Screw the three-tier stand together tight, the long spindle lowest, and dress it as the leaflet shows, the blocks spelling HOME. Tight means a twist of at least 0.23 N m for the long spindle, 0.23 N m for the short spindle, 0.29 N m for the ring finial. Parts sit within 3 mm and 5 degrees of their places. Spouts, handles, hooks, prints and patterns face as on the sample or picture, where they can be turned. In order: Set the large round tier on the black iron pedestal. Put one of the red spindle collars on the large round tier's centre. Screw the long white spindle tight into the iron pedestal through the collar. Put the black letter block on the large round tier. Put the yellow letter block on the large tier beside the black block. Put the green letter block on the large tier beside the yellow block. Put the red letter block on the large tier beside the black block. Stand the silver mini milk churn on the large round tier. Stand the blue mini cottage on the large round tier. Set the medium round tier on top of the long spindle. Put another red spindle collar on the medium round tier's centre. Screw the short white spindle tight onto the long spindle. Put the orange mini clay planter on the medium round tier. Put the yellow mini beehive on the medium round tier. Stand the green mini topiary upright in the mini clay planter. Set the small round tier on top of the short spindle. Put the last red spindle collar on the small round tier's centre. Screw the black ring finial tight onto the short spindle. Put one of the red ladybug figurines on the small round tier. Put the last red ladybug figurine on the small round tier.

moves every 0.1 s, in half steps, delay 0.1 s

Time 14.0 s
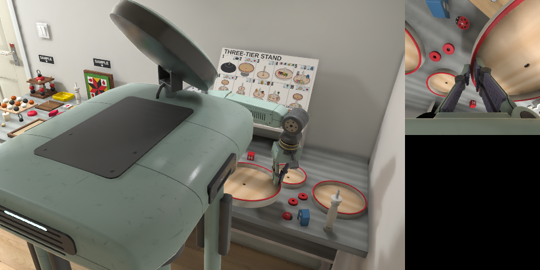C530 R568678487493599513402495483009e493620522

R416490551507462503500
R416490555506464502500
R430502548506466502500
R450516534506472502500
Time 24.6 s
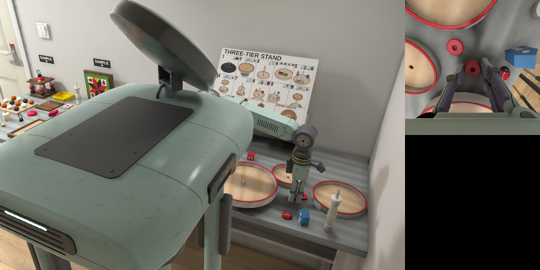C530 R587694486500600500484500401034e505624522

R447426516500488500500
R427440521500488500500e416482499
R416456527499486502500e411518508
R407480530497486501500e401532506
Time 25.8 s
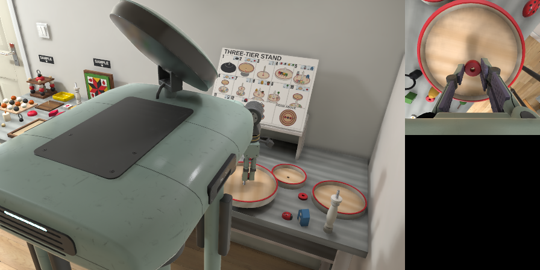C530 R543683500500600499508499400034e455626517

hold
hold
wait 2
R499506502
R497510501502500501500
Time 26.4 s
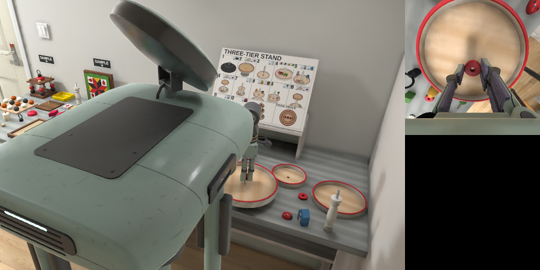C530 R542683500500600499509499400034e453626516

R497510501
hold
hold
hold
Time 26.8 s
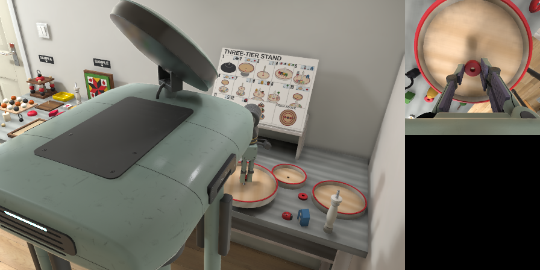C530 R542685501500600500509500400034e453627516

hold
R503502499
R503504499
R501506498
R500506500
R500508500
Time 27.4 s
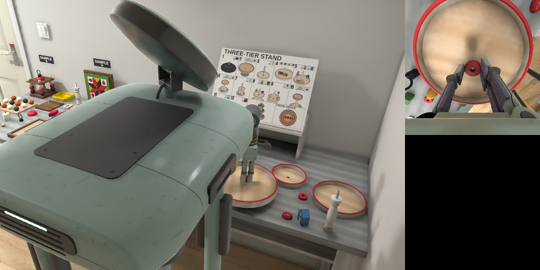C530 R542686500500600500509500400034e453627516

R500510500
R498510499
R500510500
R500510500
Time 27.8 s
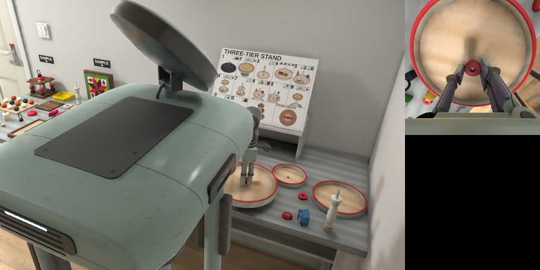C530 R542687500500600500509500400034e453628516

R500510500
R500510500
R500510500
R500510500
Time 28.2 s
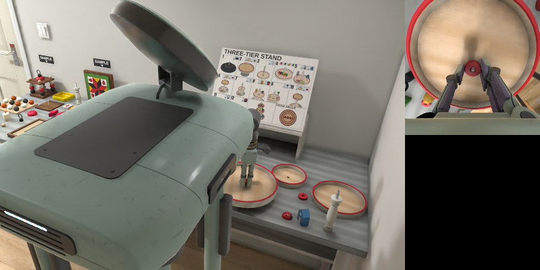C530 R542690500500600500509500400034e453628517

R500510500
R500510500
R500500500
hold
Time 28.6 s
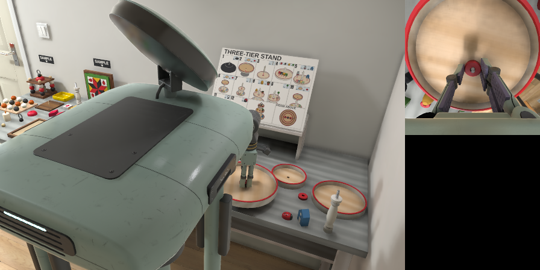C530 R542691500500600500509500400034e454629517

hold
hold
hold
R500500500500500500510
R500500500500500500508
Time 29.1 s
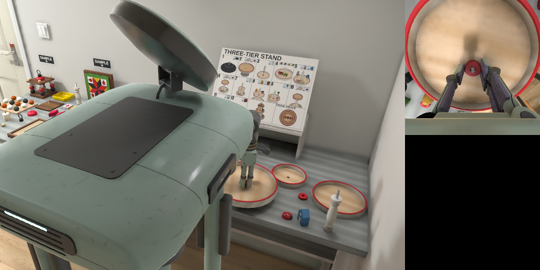C530 R542691500500600500509500400034e453629517

hold
hold
hold
hold
R500486500
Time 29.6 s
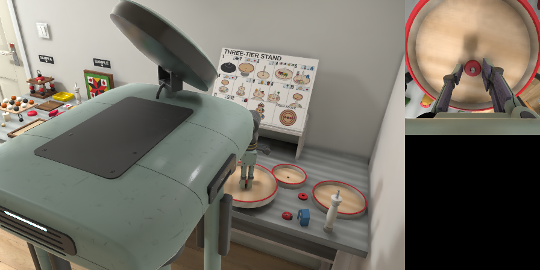C530 R542691500500600500509500400042e453629517

R503470499500498500500
R509452495500488500500
R518440488500478500500
R533438476500470500500
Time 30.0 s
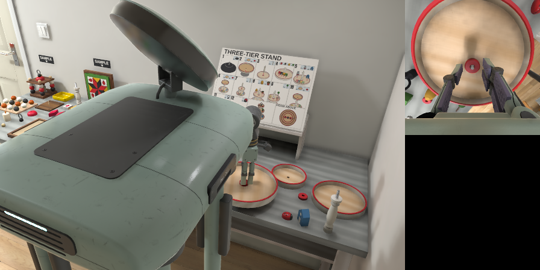C530 R543685500500600500512500401042e454626516

R550444466500464500508
R564452456500462500500e578464515
R571456450500460500500e591480521
R574460449498462499500e595492520
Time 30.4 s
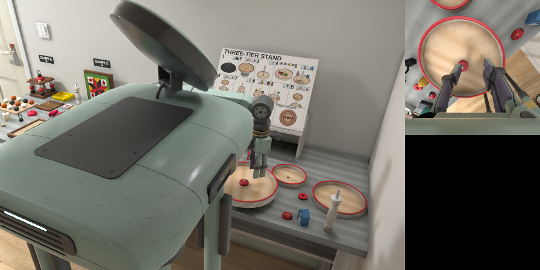C530 R552673493500600501535501406050e465616517

R577462446498462499500e603488512
R577466446500462500500e597480504
R577468446500462500500e603488500
R578468444500462500500e603490495
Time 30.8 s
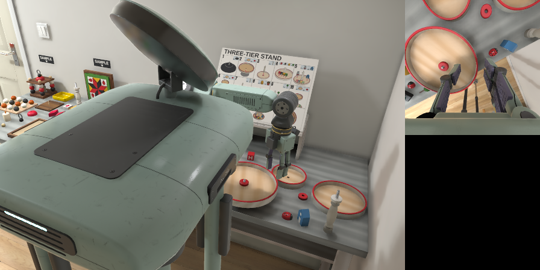C530 R568665483500600500559500419050e486613520

R577472446499462497500e602502493
R577474446501462498500e597492482
R579476445501462498500e600494475
R580476443500462500500e598496470
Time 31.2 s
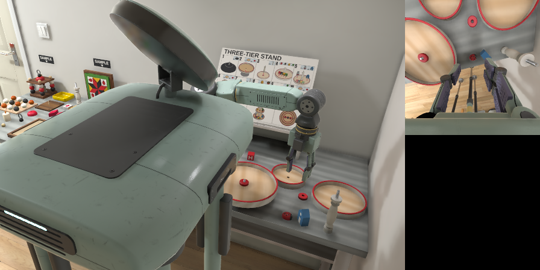C530 R583659471500600500579500438050e507612518

R580478443498462499500e592490463
R579482445499462497500e583484457
R577486446501462498500e584502460
R564492456501468498500e572510464
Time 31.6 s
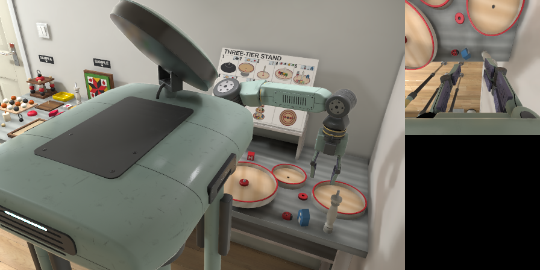C530 R600655460499600500592500462050e526609510

R549500468501474498500e550504470
R531504480501482498500
R515506489499488497500
R506506496
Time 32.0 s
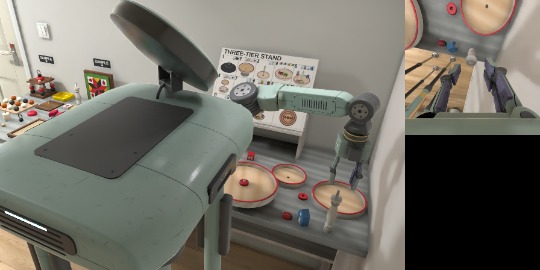C530 R610654453499600500598501479050e538610503

R500504500500498500500
hold
R500500500
hold
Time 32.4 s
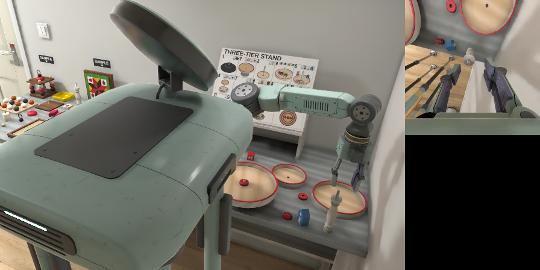C530 R611655452500600500599500483050e539610503

hold
R491510501
R484522502
R486542503
R493558502
R497568501
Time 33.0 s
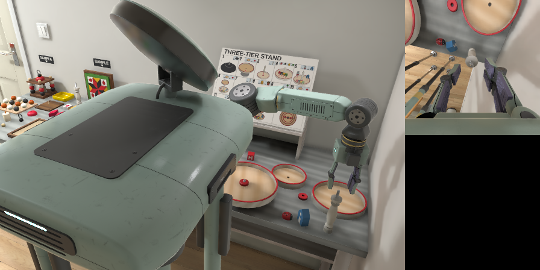C530 R609659452500600500599500483050e537612505

R499566502
R500552500
R500534500
R501516498
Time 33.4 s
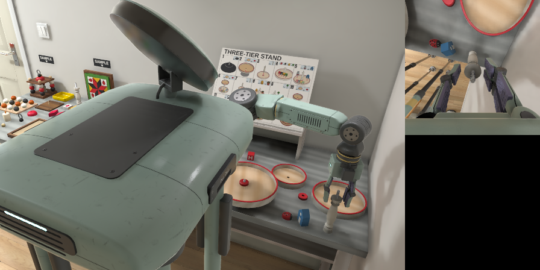C530 R609672452500600500599500483050e537617507

hold
hold
R500498500500500500475
hold
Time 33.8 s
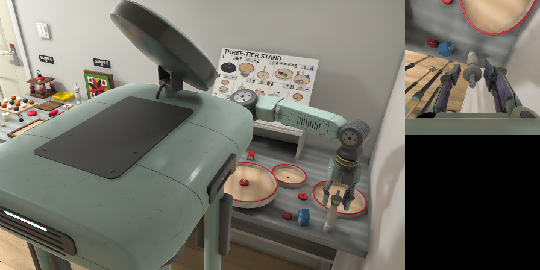C530 R609674452500600500599500483050e538618507

hold
hold
hold
hold
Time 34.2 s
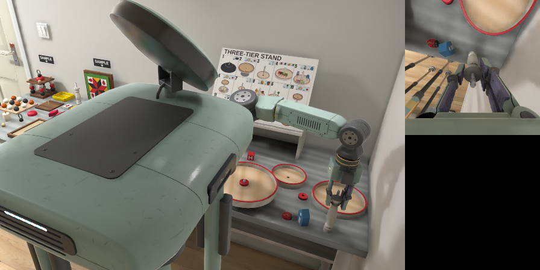C530 R609674452500600500599500483031e537618507

hold
R500500500500500500492
hold
hold
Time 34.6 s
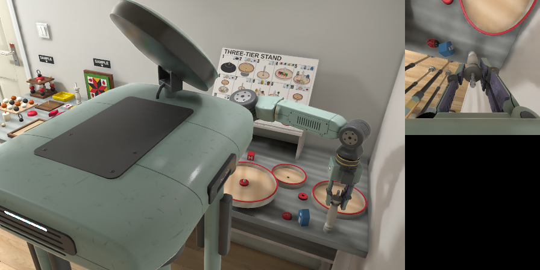C530 R609674452500600500599500483030e537618507

R500500500500500500504
hold
hold
R500486500
R500472500
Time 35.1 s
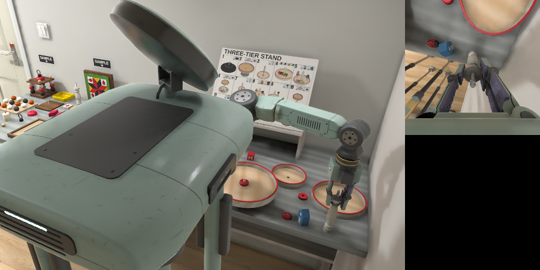C530 R609674452500600500599500483030e537618507

R500456500500494500500
R500450500500488500500
R498450499500476500500
R496452499500468500500e495478491
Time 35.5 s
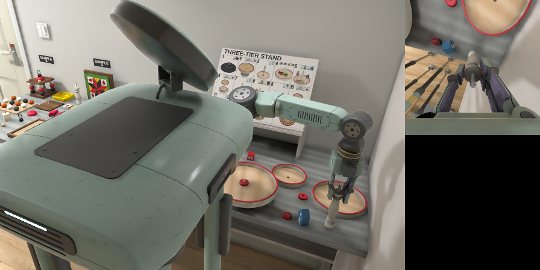C530 R609666452500600500599500487030e537614506

R496452499500464500500e497490497
R494452498500462500500e501498498
R492452499500462500500e497490497
R490454498500462500500
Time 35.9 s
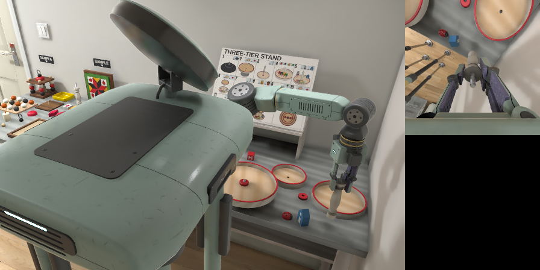C530 R608656452500600500599500511030e536611505

R490452498500462500500
R490454498500464500500
R492464499500468500500
R494474500500474500500
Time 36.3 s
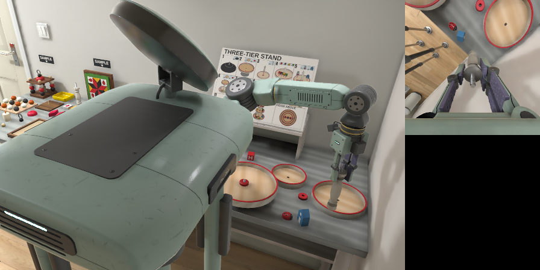C530 R606647452500600500593500537030e534605503

R496486499500482500500
R498496499500488500500
hold
hold
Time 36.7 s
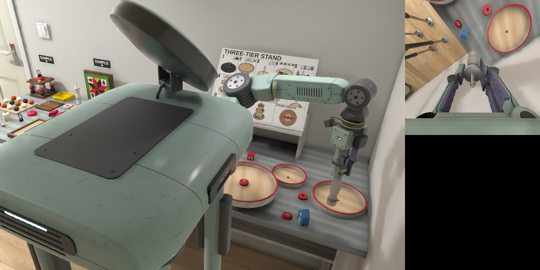C530 R605644451500600500586500550030e532602502

hold
B500501500
B501503500
B501507500
B502511500
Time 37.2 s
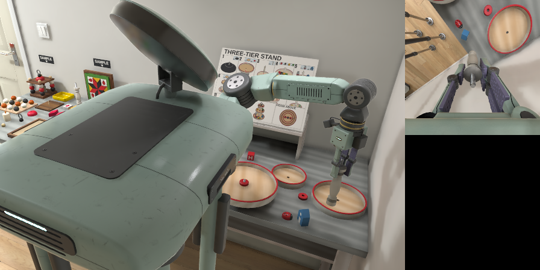C530 R605644452500600500586500551030e532602502

B502515500
B503519500
B503522500
B504525500
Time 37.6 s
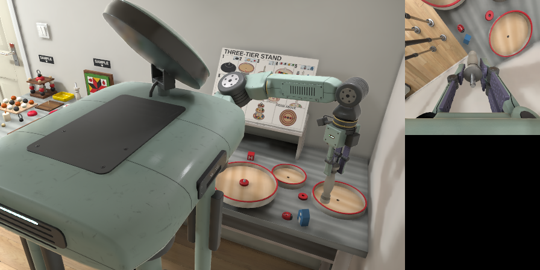C530 R601644454500600500586500551030e527602505

B505529500
B505532500
B506534500
B506536500
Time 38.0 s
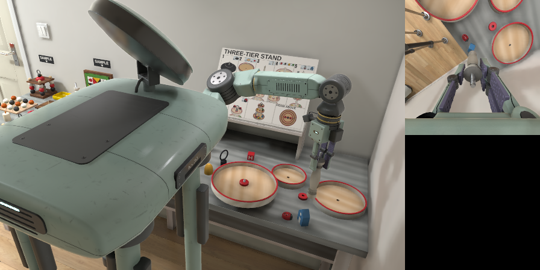C530 R590644461500600500586500551030e517602512

B506539500
B506541500
B507543500
B507544500
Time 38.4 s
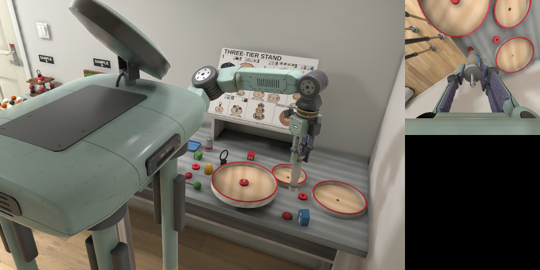C530 R577644470500600500586500551030e504602521

B507545500
B508547500
B508548500
B508548500
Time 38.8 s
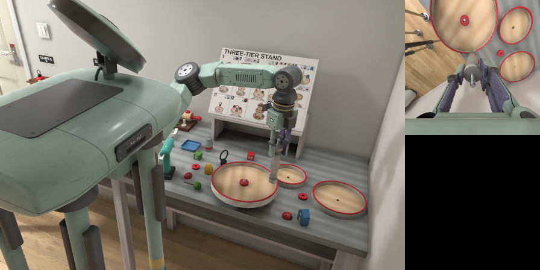C530 R561644481500600500586500551030e488602531

B507547500
B507546499
B507545499
B507544500
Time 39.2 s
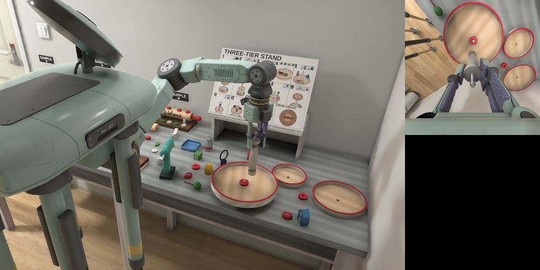C530 R544644492500600500586500551030e472602542

B507544500
B507543500
B507540500
B506538500
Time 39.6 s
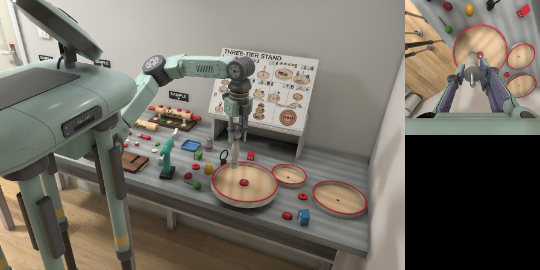C530 R529644502500600500586500551030e457602552

B506536500
B505533500
B505530500
B504526500
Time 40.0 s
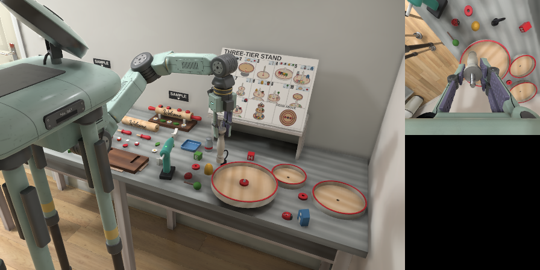C530 R517644510500600500586500551030e444602561

B504523500
B503520500
B502516500
B502512500
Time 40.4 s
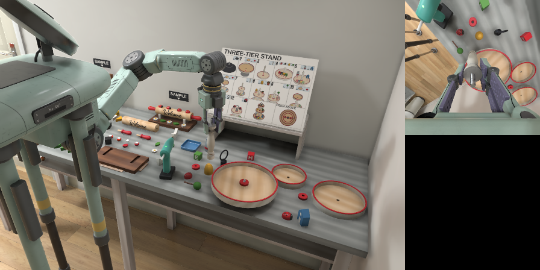C530 R509644516500600500586500551030e436602567

B502508500
hold
hold
hold
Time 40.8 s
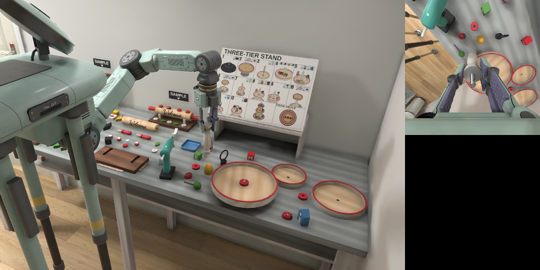C530 R506644518500600500586500551030e433602569

hold
hold
R511500494500498500500
R527502487500496500500
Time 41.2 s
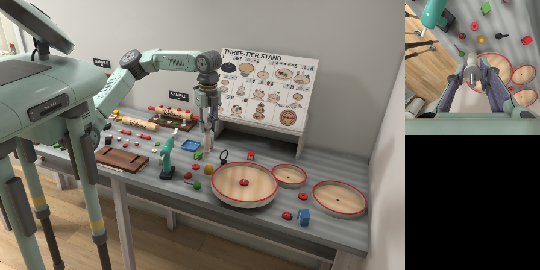C530 R506644518500600500586500551030e433602569

R551504475500492500500
R571508466500488500500
R585514458501484498500
R590520456501484498500
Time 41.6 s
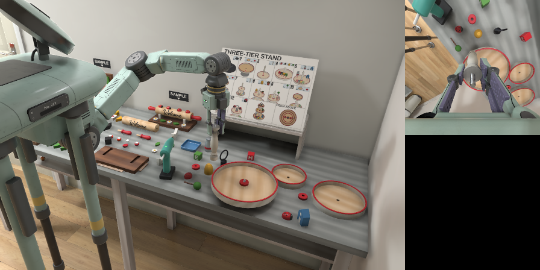C530 R515645514499600500583501555030e441602562

R590526456501484498500
R587532459501484498500
R574534465501486498500
R558532473501488498500
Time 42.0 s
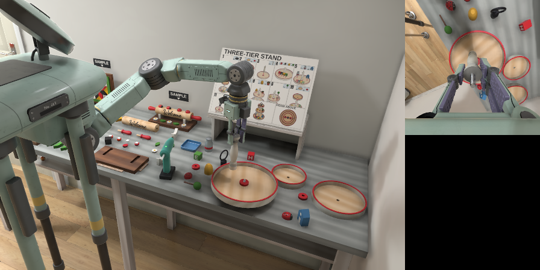C530 R533650505499600500577500564030e457605549

R537524482501490498500
R521520489
R510512497499498497500
hold
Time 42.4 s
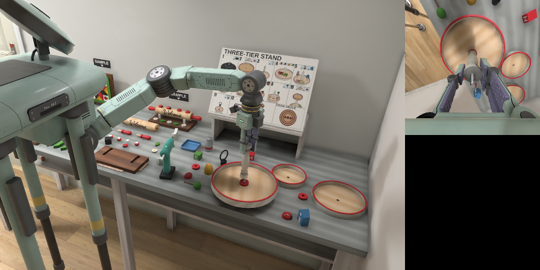C530 R542655500500600501572500569030e463609542

hold
hold
hold
R498504499
R498506499
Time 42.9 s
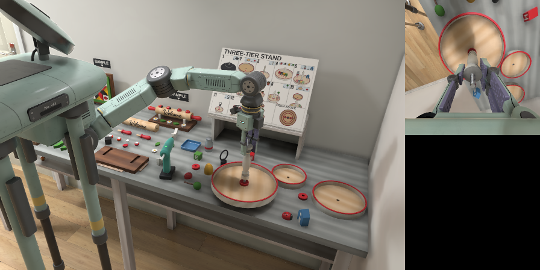C530 R542656500501600500572499570030e463609542

R500506500499500502500
R500502500
hold
hold
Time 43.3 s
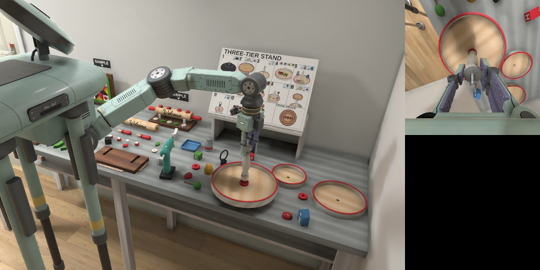C530 R542657500500600500572500569030e463610542

hold
R502500501
R501502503
R501506503
R500506500
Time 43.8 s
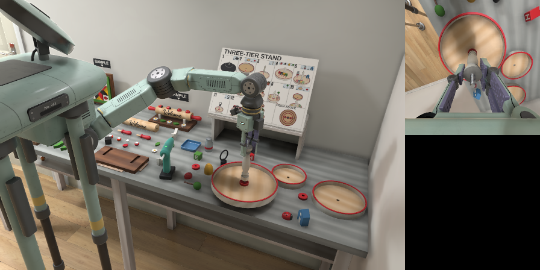C530 R542657501500600500572500569030e463610542

R500508500
R500508500
R500510500
R500510500
